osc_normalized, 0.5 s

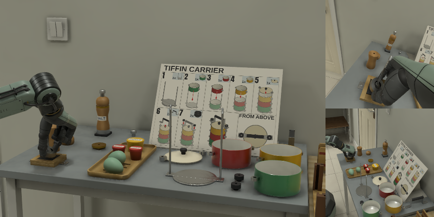R 458 -215 44, 6 30 -95, 99 -17 0, 24, tips 20 26 149, 20 83 150, 8 54 75, -14 51 67. Camera -801 -901 489, 94 25 -22, 26 -97 1

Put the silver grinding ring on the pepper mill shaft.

[0.001, 0.001, -0.035, 0.000, 0.000, 0.000, 0.84, 0.000, 0.000, 0.000, 0.000, 0.000, 0.000, 0.000, 0.000, 0.000, 0.000, 0.000, 0.000]
